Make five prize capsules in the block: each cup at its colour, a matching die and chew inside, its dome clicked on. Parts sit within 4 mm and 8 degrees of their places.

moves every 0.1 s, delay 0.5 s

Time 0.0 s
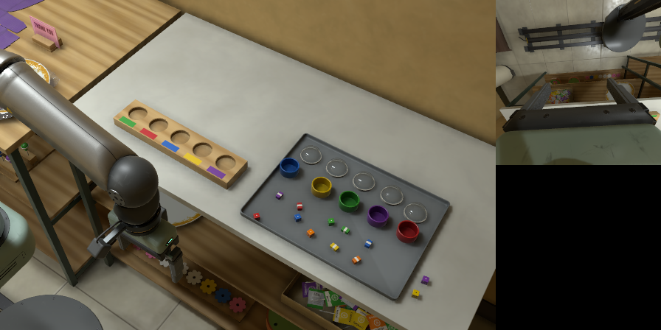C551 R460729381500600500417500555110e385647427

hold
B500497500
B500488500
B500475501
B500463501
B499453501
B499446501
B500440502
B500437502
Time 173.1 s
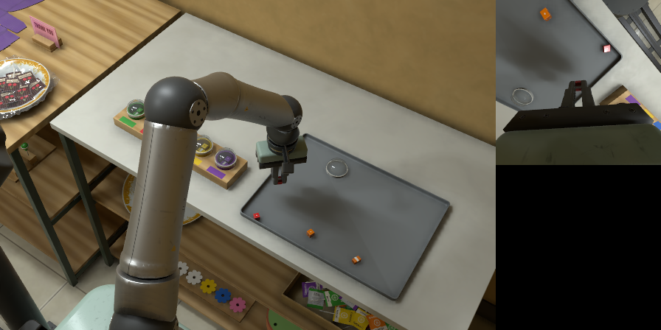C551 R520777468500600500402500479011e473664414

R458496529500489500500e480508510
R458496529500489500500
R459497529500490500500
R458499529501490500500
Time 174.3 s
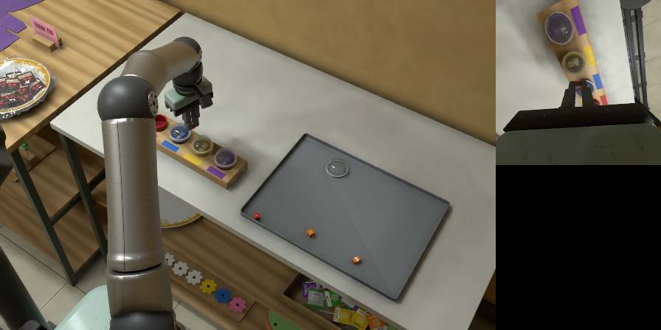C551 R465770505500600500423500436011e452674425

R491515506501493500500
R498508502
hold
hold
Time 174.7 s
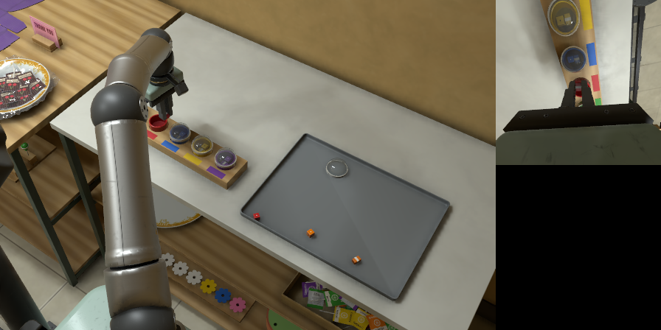C551 R448774517500600500434500425011e445686432

R500500500
R500501500
R500508500
R500514500
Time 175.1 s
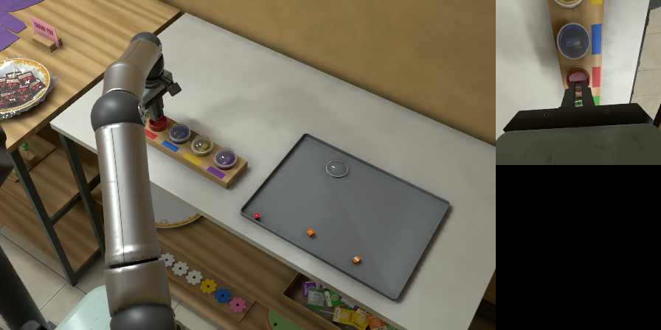C551 R443780521500600500442501418011e443692435

R500517500
R500516500
R500511500
R500506500500500500510
R500502500500500500503
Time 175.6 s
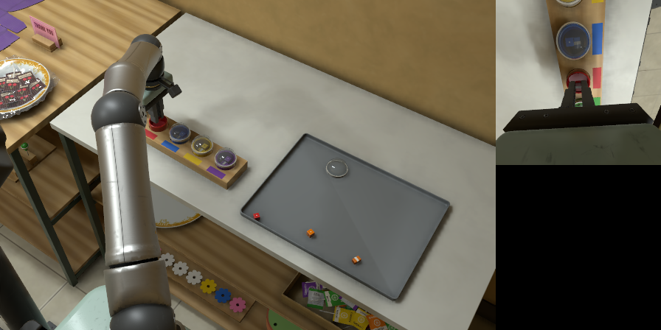C551 R443784521500600500442500419011e443694436

hold
R499500499
R499500498
R499500499
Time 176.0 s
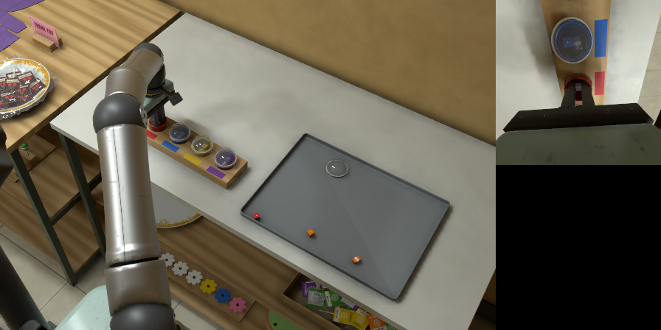C551 R443788521500600500442500419014e443696437

hold
hold
R500495500
R501490501
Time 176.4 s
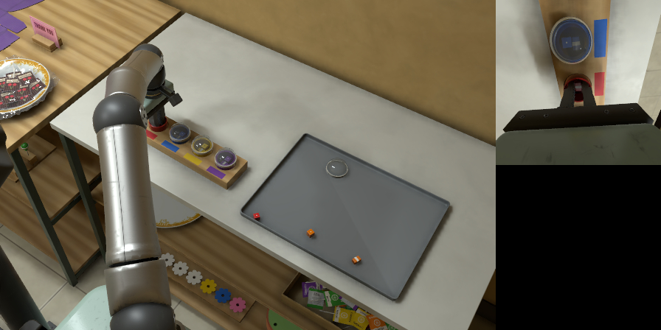C551 R442789521500600500442500419014e443696437

R501484501
R502479499
R507474492500502500500
R514473484500504500500
R524477474500507500500
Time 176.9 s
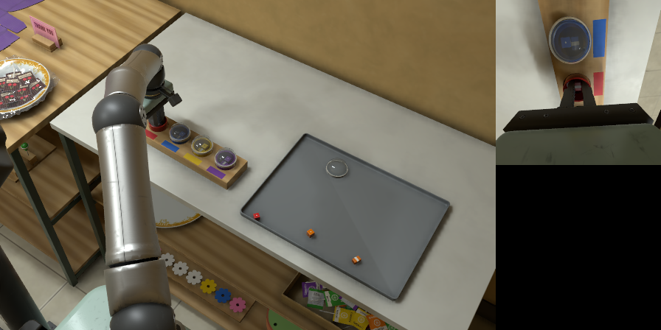C551 R442787521500600500442500419014e443695436

R532483466499509500500
R535489462499509500500e510466476
R536493461500509500511e509469476
R536496460500509500500e511473477
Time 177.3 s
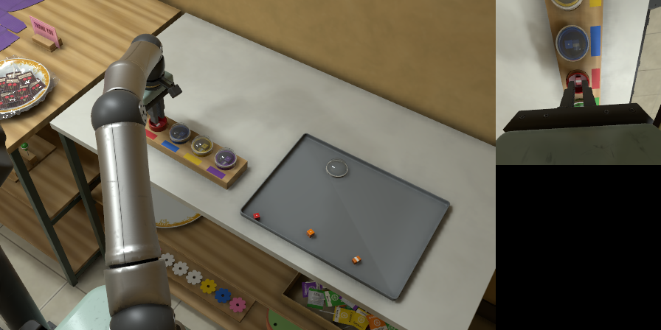C551 R444779519500600500441501419014e444690434

R537498460499509500500e512477478
R536500460499509500500
R536501460499509500500
R537503461500509500500
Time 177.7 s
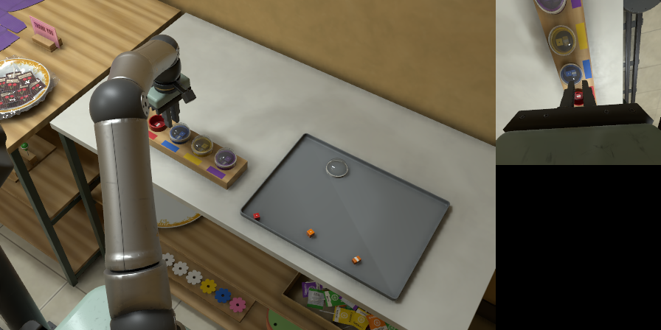C551 R458771504500600500431500428019e449671421

R536505461500509500500
R536506460499509500500
R536507461499509500500
R536509462500509500500e511493490
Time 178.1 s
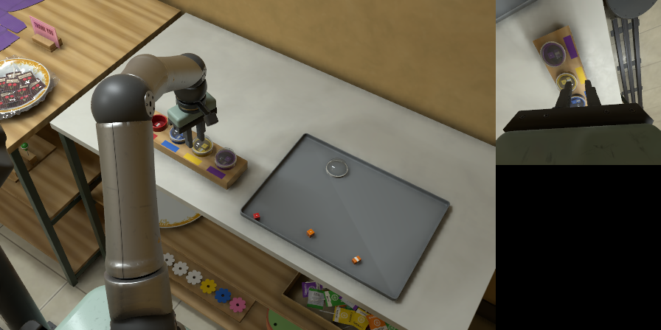C551 R472770488500600500422500437025e453663414

R535511462500509500500
R531514465499509500500
R527516471499509500500
R517516482500508499500
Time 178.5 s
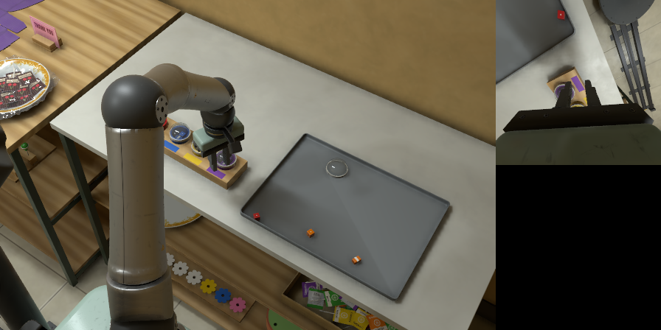C551 R491773469500600500413500450025e462656405

R509514490500506499500
R504508496
hold
hold
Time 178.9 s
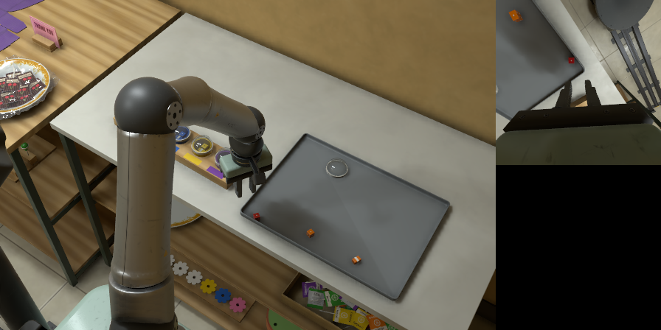C551 R504777454499600500408500461025e466655403

hold
R500508500500500500475
R500516500
R500517500
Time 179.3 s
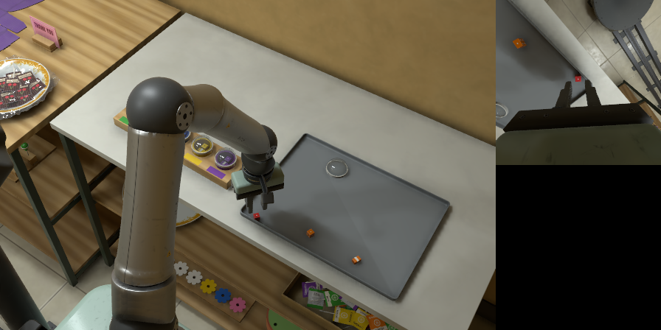C551 R509783449500600500405500469025e469656404

R499512500
R499508500
R501504501
R502502505
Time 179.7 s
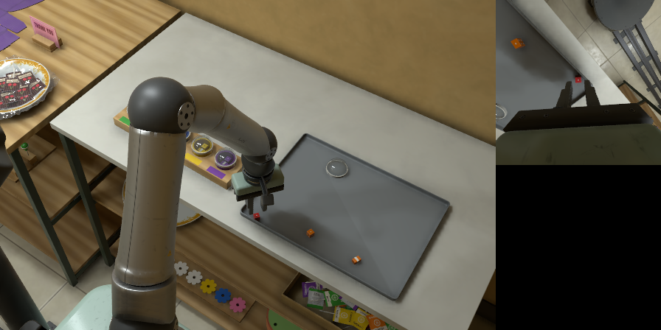C551 R509786449500600500405500469000e471658406

R502502510
R502503512
R503503512
R503503512
